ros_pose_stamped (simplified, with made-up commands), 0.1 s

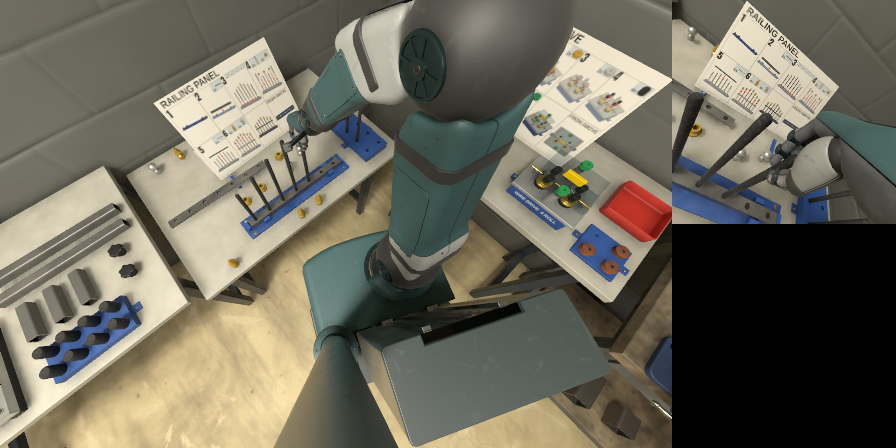R 475 120 234, 0 0 -100, 97 24 0, 3, tips 15 37 124, 24 55 125, 7 55 126. Base. Camera -6 158 814, 35 -10 -93, -28 -96 0
pose: {position: {x: 0.4751, y: 0.1197, z: 0.2340}, orientation: {x: -0.616, y: -0.788, z: 0.001, w: 0.001}}
gripper: {position: 0.0031}
thumb: {thumb_x: 0.0152, thumb_y: 0.0372, thumb_z: 0.1244}
index: {index_x: 0.0241, index_y: 0.0553, index_z: 0.1248}
middle: {middle_x: 0.0071, middle_y: 0.0553, middle_z: 0.1256}
base: {forward: 0.0000, left: 0.0000, turn_left: 0.000}

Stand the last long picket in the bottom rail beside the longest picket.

pose: {position: {x: 0.4742, y: 0.1201, z: 0.2339}, orientation: {x: -0.616, y: -0.788, z: 0.001, w: 0.001}}
gripper: {position: 0.0000}
thumb: {thumb_x: 0.0162, thumb_y: 0.0462, thumb_z: 0.1214}
index: {index_x: 0.0227, index_y: 0.0504, index_z: 0.1230}
middle: {middle_x: 0.0061, middle_y: 0.0493, middle_z: 0.1226}
base: {forward: -0.0001, left: 0.0000, turn_left: 0.001}
